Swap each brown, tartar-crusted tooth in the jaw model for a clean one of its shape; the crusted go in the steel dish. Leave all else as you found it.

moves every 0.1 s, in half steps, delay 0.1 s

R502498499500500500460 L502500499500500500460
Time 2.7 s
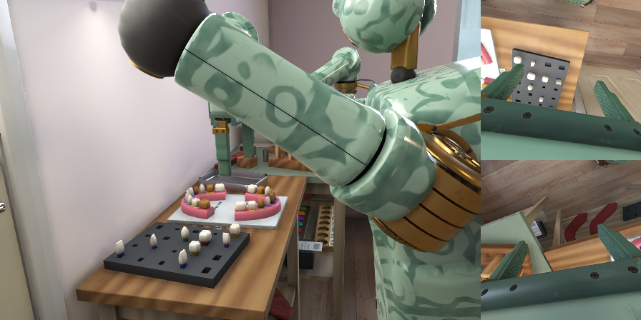C515 R579567550500600499465499406110e527539509 L496550424500600500465500406110e482494353

R517494494498502492460 L499500496500504500460
R539486484497504480460e500498500 L493504489500510500460
R564472469493506467500e501508502 L485508483500516500470
R585454453492508453500 L481512476500524500500
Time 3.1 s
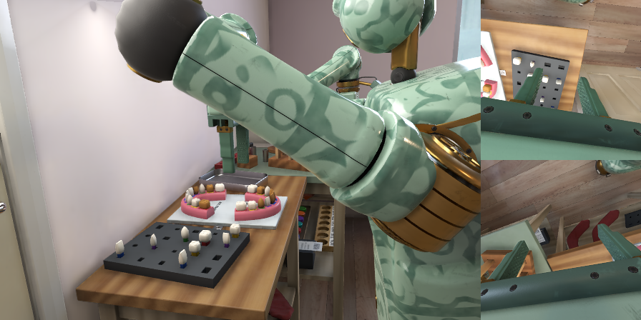C515 R587564547514599497463502407110e527540509 L495551423500600500458500409040e481496351

R596434440489512441500 L478514473500530500500
R595414426485516434460 L476514469500532500500
R581398415482518430470 L474516470500532500500
R563386407482520430500 L474516470500532500500
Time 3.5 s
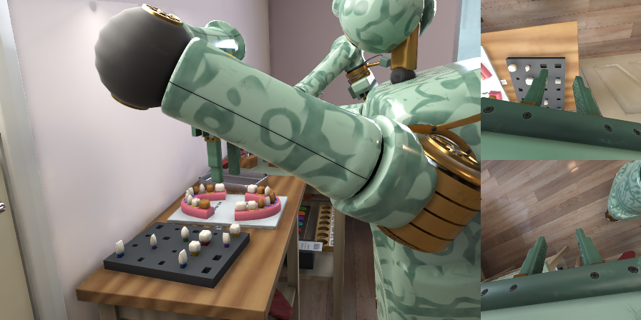C515 R606546532556582484456512411040e530549512 L489554416500600501438501421040e477503345

R537380404482522432500 L474516470500532500500
R515378399483522434500 L475516467500532500500
R491380393483524436500 L473516468499532502500
R470384390482526437500 L474516470499534502500
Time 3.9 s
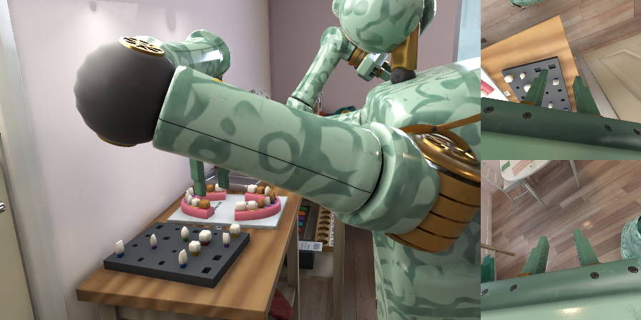C515 R610520510583545466452525416040e533558513 L483558409500600500421500439040e474510338

R451392391483528440500 L476514469500534500500
R434402389485530442500 L475516467500532500500
R420414389485530444500e540548512 L476516469500532500500
R408426392486530448500e543542516 L474516470500532500500
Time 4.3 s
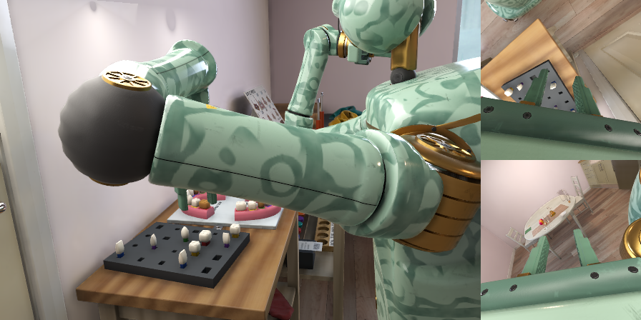C515 R597499487584503446449538423040e539568514 L478562403500600501408500460040e473517331

R399438396487532450500 L474516470500532500500
R393448398487534452500 L474516470500532500500
R388458403490534453500 L476516469498532501500
R387466407490534453500 L476514469498532501500e501534473
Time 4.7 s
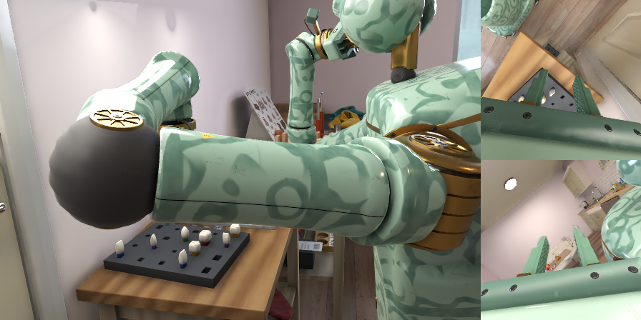C515 R574487465566471430448550430040e545574516 L472565396500600500401500484040e473524325

R387474415490534453500 L474514470501534502500
R385478424490534455500 L473516468501534502500
R384482433490536455500 L476516469500532500500
R384486441492538454500 L476516469500532500500
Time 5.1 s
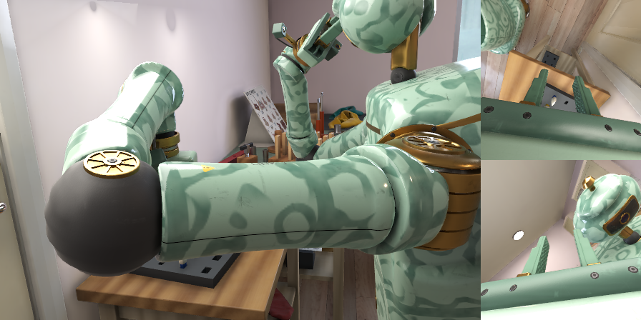C515 R549482449534449421452562438040e548575517 L466569389500600501400500509040e474531319

R382490452494538452500 L474516470498532501500
R383494462496538452500 L476514471498530501500
R383502470500538451500 L481512476500524500500
R383508479502540450500 L485508483501518502500
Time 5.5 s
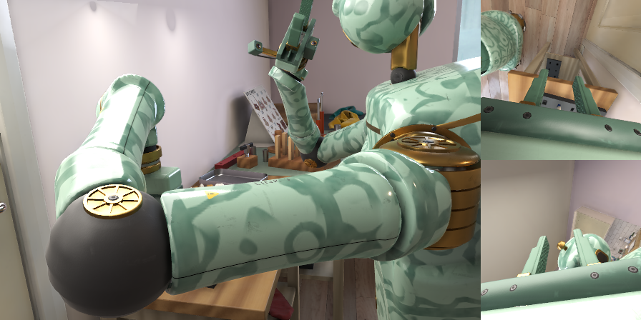C515 R527481441499441419459574447040e552571522 L461572384501600500404501529040e475535316

R385518486503540448500 L491504490501510502500
R389528494506538445500 L499500496500504500500
R395540500510538444500
R403552507512538443500e546350517
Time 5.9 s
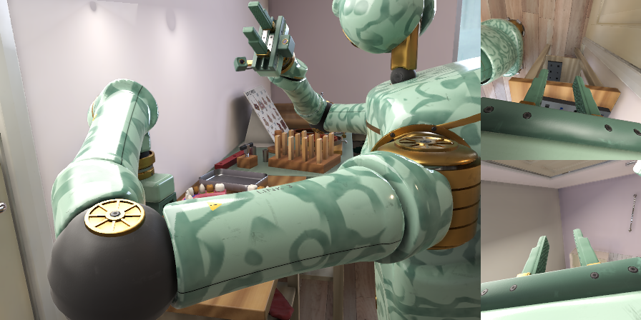C515 R503485437457453423478588458040e559548533 L459573382500600500407500536040e476537314

R412566510516536442500e539358498
R422580512521534439500e535360483 L500500500e500502500
R439588514525532438500e535358468 Le500504500
R458598513527528437500e532356448
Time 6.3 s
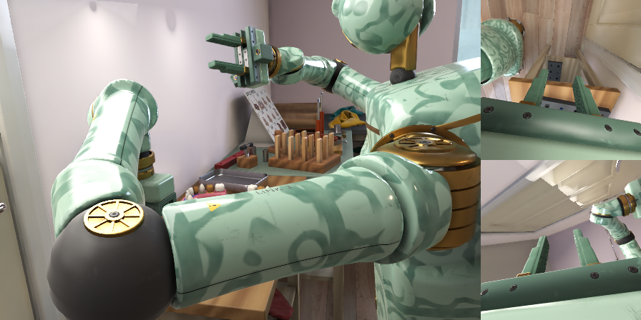C515 R483503438424493435514595474040e568512532 L459573382500600500406500535040e476537314

R472606513529526437500e531360434
R489610515533522436500e527366419
R505604517532518440500e522380410
R515590517530514449500e506418426
